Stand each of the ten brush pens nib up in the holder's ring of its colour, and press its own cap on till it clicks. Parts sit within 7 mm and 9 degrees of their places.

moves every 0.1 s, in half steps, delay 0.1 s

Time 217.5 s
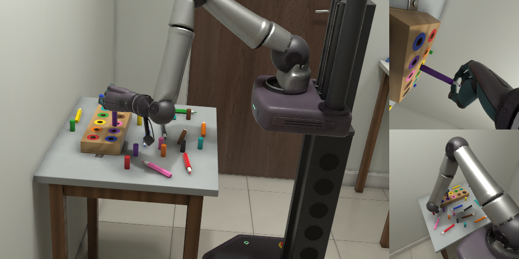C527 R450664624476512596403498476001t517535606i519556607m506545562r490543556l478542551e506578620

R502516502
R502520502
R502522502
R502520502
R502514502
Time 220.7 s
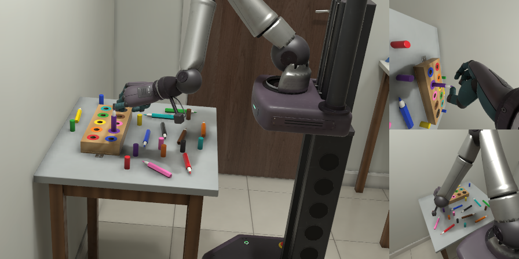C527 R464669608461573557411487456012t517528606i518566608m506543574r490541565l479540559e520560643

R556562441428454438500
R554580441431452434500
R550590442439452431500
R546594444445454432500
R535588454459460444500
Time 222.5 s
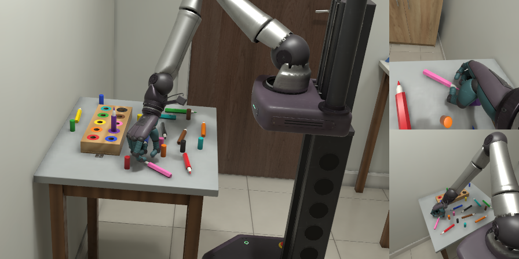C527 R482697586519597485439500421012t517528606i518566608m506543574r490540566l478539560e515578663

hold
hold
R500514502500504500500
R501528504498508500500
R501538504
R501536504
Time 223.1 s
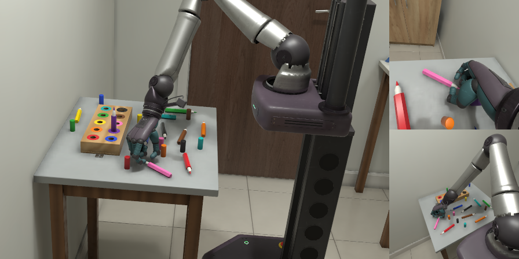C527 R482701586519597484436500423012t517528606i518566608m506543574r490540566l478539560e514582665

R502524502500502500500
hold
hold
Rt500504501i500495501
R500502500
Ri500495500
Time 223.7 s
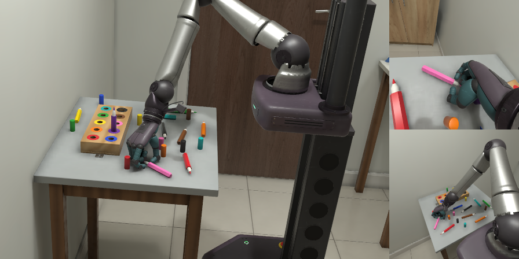C527 R482704586519597484436500423011t517528606i518566607m506543574r490540566l478539560e513585666

Rt500503500i501495500
Ri501495500
Ri501495500
Rt499502500i500495500
Rt500499500i499500500
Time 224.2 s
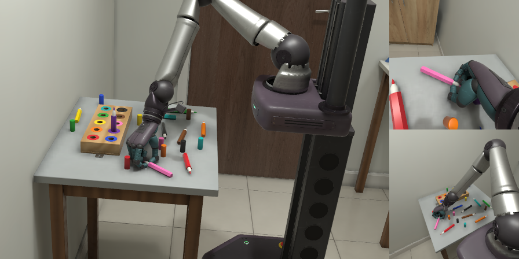C527 R482704586519597484436500424002t518533606i519557608m506543574r490540566l478539560e513585666

Rt500501499i500499499m500500499r500500499l501500499
Rt501504498i501497498m500500497r500500497l501500497
Ri501496498
Rt500505499m500500497r500500497
Ri501495499m500500497r500500497l501501497
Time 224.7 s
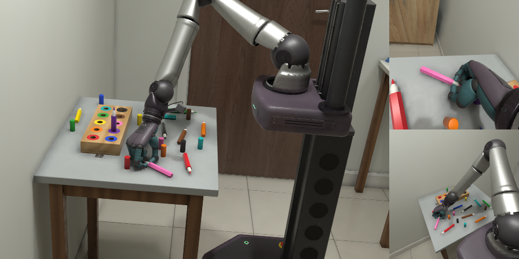C527 R482704586519597484436500424001t518534605i519557607m506543572r490540564l479539557e513585666

Rm500500497
Rm500500497r500500497
Ri500495498m500500497r500500497l500500498
hold
R502496502m500500497r500501497l500500498
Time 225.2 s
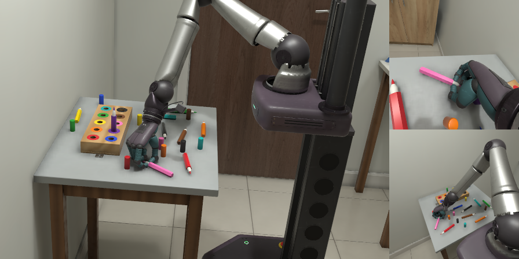C527 R482704586519597484436500424000t518535606i519556607m506544567r490540560l479540554e513585666

R502488502
R497466509505498505500
R491436518510492515500t501503499i501497499m500501498r500501499l500501499
R478408538521484531500t500501499i500498499m500501500r500502500
R467392560534476549500m500501501r500501501l500501501
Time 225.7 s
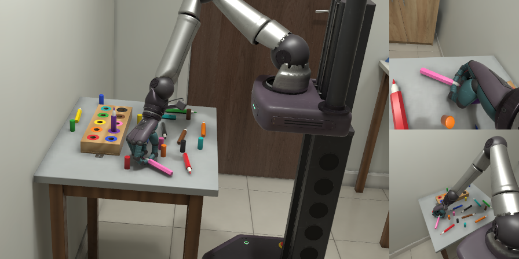C527 R481700588516598486436500423000t518534606i519556608m507544564r490541557l479540552e515580665

R454386580543470566500t500502499m500500502
R447384591545464578500m500500502r500500502l500500502
R444384598543462584500m500499502
R443386602540460589500e607494605
R443396604536460591500i501496498m500500501e609546641
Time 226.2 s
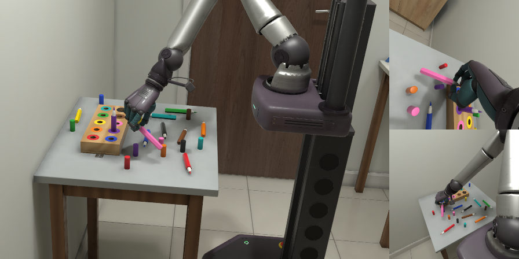C527 R470677603473596511454498411001t518534606i518557608m507544566r490542559l478541554e532561667

R442412606531460594500t500503499m500501499r500500499e610606671
R443436602524462589500t500504498l501500499e604656674
R449462591516468578500i501495498m500501498r499501498l500501498e597686657
R455482578511472569500t501505497i501495497m500500498r499501498e591710630
R464498566507476560500t501504498m500500498r500501498l500501498
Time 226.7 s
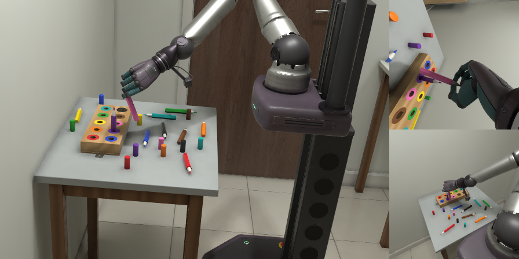C527 R456659625417555512484498401001t517534606i519556608m507545565r490543558l478541552e556588702

R468504558506478552500m500500498r500500498
R473510551507484543500t500505498
R481518535505490530500t500504498i500496498
R491528520503494518500t500503499
R497530507t500501499i500498499m500500501r500500501l501499501
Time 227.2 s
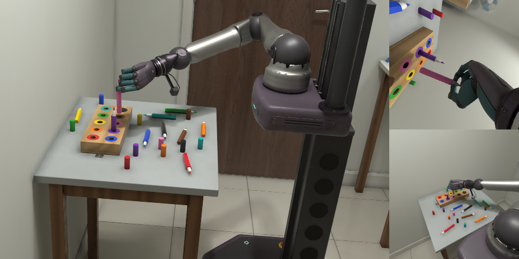C527 R449659635404527502497498400001t518534606i519556608m507545563r490543556l478542551e569625711

R500524500m500500503r500499502l501499502
R502514498500500500500m500499503r500499503l501499503
Rm500499503
hold
hold
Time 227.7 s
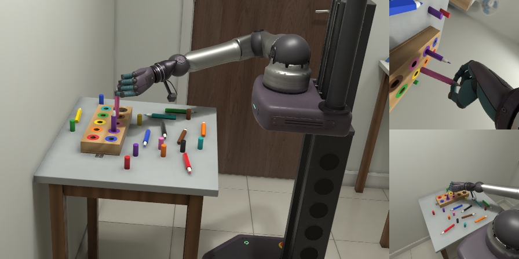C527 R449664635403524501498499400001t518534606i519557608m507544566r490542559l479541554e572636709

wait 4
R502498498
hold
hold
R502504498498500500500
R501508496496500499500
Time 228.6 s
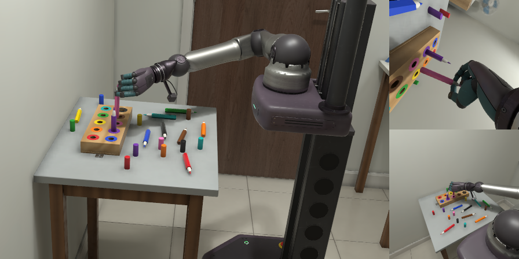C527 R449664635403525501498498400001t518534606i519557608m507544567r490542559l479541554e572636710

R502514498
R502516498
R502520498
R504522497
R502522500
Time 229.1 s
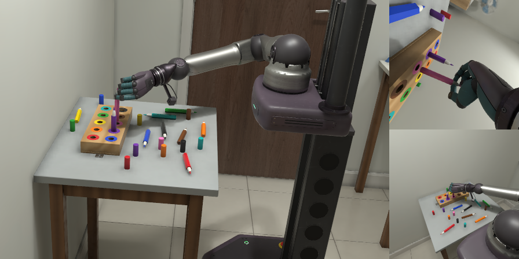C527 R449667635403525501498497400001t518534606i519557608m507544567r490542559l479541554e572640709

R502520500
hold
hold
hold
hold
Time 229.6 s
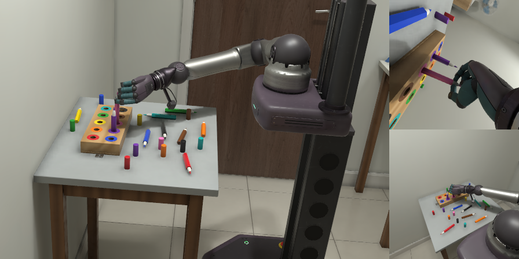C527 R449670635403525501498497400001t518534606i519557608m507544567r490542559l479541554e573644708

R502510498
R502522498
R502532500
R502536500
R502530500
R502522498t500501500i500498499m500500501r500500501
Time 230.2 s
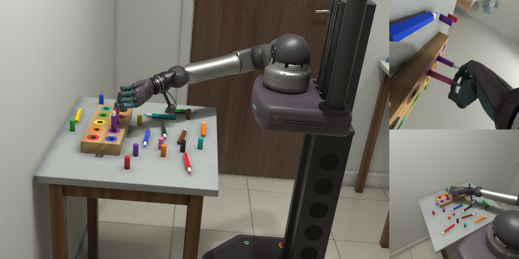C527 R449674635403525501498497400001t518534606i519557608m507544567r490542559l479541554e574649706

Ri500499500r500500501
R502502498t500499500i500501500m500500499r500500499
R502496500t500497500i500503500m500500499r500500499
R502492500t500495500i499505500
R502492500t500492501i499509499m500500504r500500502l500500502
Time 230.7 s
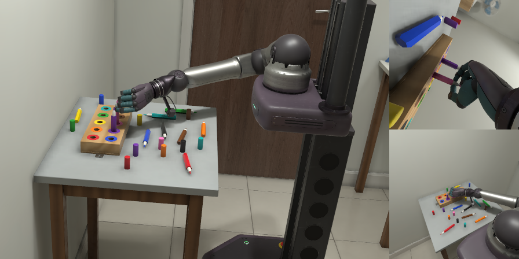C527 R449677635403525501498497400004t518532606i518559608m507544566r490542559l479541554e575652705

R506492499500502498500t500497500i499506500m500500506r500500503l500498503
R516494501498510490500m500500506r500501503
R531494505497518480500m500500504r500500502l501499503
R549492513493528471500r500500502l500500502
R560492519491534465500
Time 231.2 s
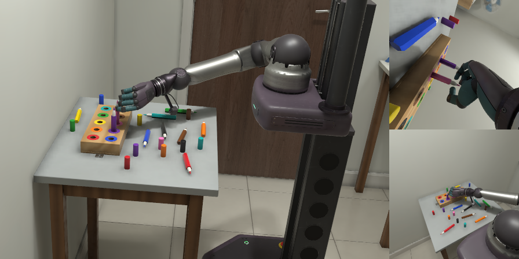C527 R451676635405530504494496400011t518528606i517566608m507543573r490542562l479539557e573642708

R566494522490540461500r500500502l500500502e454282493
R577494526484548452500m500500501r500499501e461288470
R592492534479558443500r500499501e472286448
R605490540469566434500r500499501e492290432
R614490545463572433500e514310423
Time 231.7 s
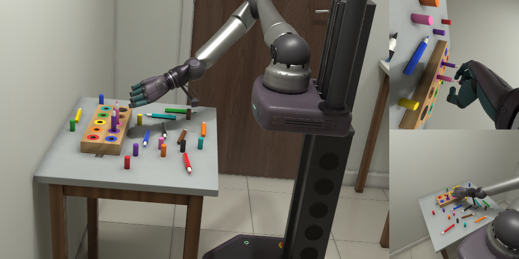C527 R467676641426561527460493408011t518528606i517566608m507543574r490541565l479539560e564589705

R619494546455572434500r500499501
R619500548450572439500
R617514551443572444500
R617530553437572449500
R620546554432570456500
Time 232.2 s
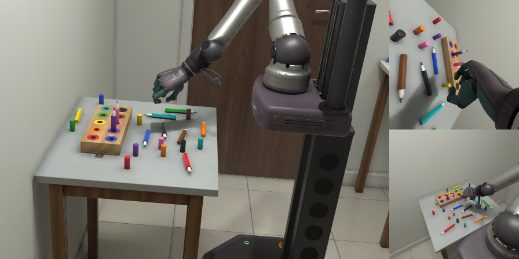C527 R492678652475593526419494442011t518528606i517566608m507543574r490540566l479539560e575565693

R620556556429568462500
R620562556428566469500
R616566555428564477500
R600564545439554485500
R576558533454540491500
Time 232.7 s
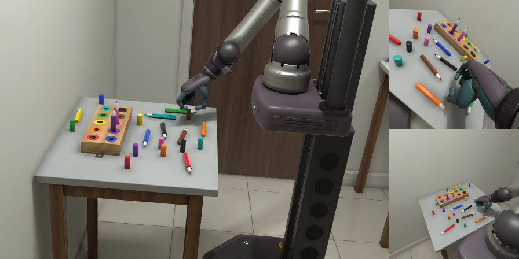C527 R517690661501598482401498488011t518528606i517566608m507543574r490540566l479539560e599574698

R547546517473524494500
R522530509
R509516503496504499500
hold
R500502500
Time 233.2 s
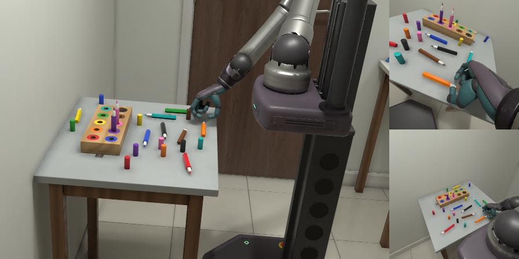C527 R525697664500594466400500502011t518528606i517566608m507543574r490540566l479539560e606581700

hold
hold
R500500498
hold
R500500498
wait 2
R498516498
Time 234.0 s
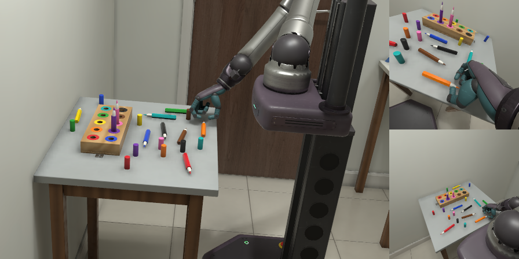C527 R525697664500594466400500502011t518528606i517566608m507543574r490540566l479539560e606582700

R498530498t500505500i501495500
R497538496
R498536498i501495500
R500524498i501495500
Rt500501500i500495500
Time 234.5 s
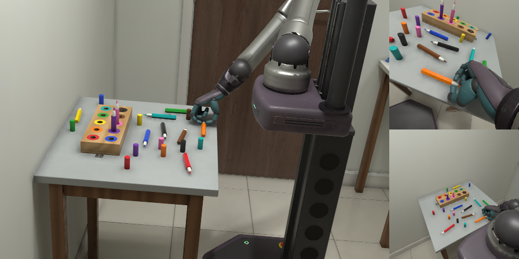C527 R524703664500594466400500502004t518533606i518561608m507543574r490540566l479539560e606588703

Rt500501500i500495500
Rt500500501i499500500
Rt500500499i500498499m500500499r500500499l500500499
R502504500500500500500t500503498i501497498m500500497r500500497l501500497
R500498500t500503498i501495498
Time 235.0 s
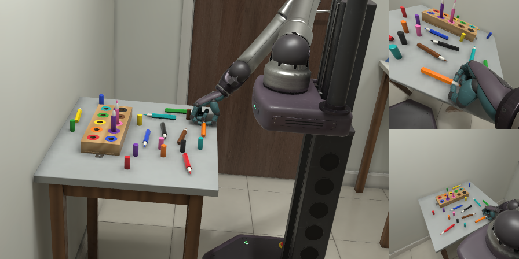C527 R524704664499594466400500502001t518534605i519557607m507543573r490540565l479539559e606589704

R500488500t500504498m500500497r500500497
R500462498t500504499m500500497r500500497l501500497
R497434496502500500500t500502500i500497499m500500497
R484410488508502501500t500501500i500498499m500500497r500500497
R464396479518502499500m500500497r500501498l500501499
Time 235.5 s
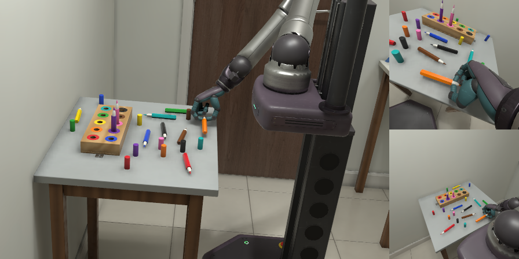C527 R524695664499594467400500502001t518534606i519557608m507543568r490540561l480539555e605580700

R434388464534506499500m500501498e444386442
R409386449546508499500m500501500r499502500e407382436
R393388438556510497500t500502499i500497499l500501500e367374413
R387390435560512497500i501496499m499500500r499501499l500501499e341364377
R382394433562512496500m500500499e343372346
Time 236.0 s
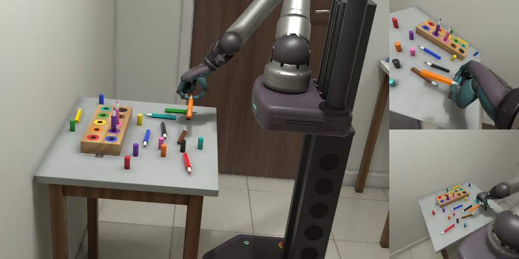C527 R509675657500600493400500507001t518534606i518557608m507544567r490541560l479540554e592560689

R385396435561510499500t500501499i500497499e363396333
R382394433562510496500m500500501r500500501l500500501e384430350
R378390432562510496500e389466386
R375392428564512492500e377500422
R375402426563512490500e360528443
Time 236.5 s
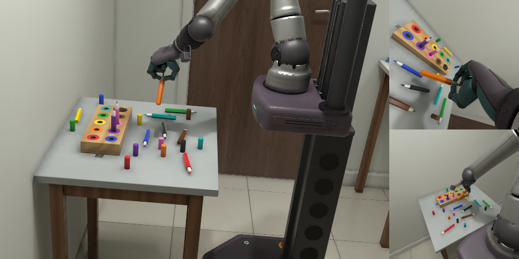C527 R484654647503593536401498514001t518534606i518557608m506544567r490542560l478541554e564541660

R375424426565512488500i501497498e336554445
R375450428567512486500t501502499m500500499r500500499l501500499e320576433
R374482431567512486500t501503499i501496498m500500498r500501498
R374510433567512486500m500500497l500500498
R379540438565510486500t500504498i501495497r500501498l500501498
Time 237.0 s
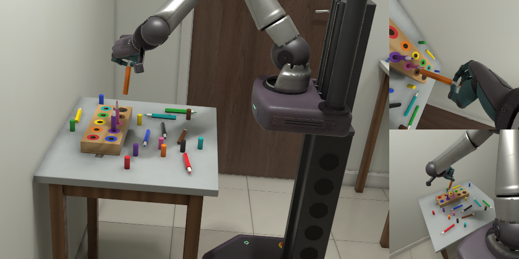C527 R458641634516568572402499522001t518534606i519556608m506544566r490542559l479541554e532551648

R388564443561510487500t500505498m500501498r500501498
R410584453551506488500t500506498i501494497m500501498r500501498l500501498
R434596468537504492500
R463592483521502495500
R483582495510500498500
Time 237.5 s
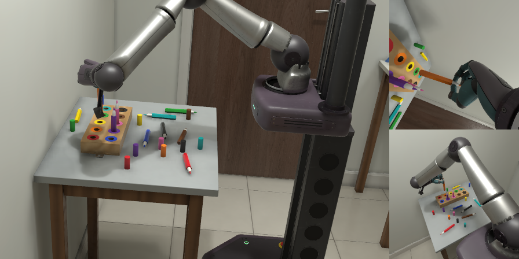C527 R438656624526536590404499528001t517535606i519556608m506545563r490543556l478542551e503582622

R494560501t501504498i500496498
R498540502t501502499i500497499m500499502r500499501l501499501
R500520502m500499503r500499502l501499502
Rm500499503r500499503l501499503
Rm500500503
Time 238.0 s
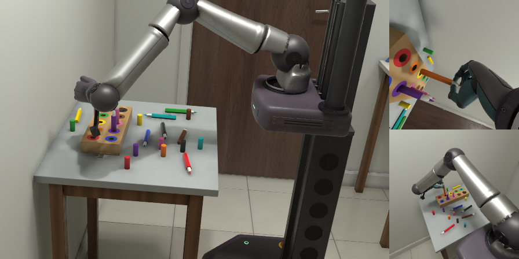C527 R437664624526534590404499528001t518534606i518556608m506544565r490542558l478541553e501589620

hold
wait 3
R503496504
R503496506
hold
R503498506
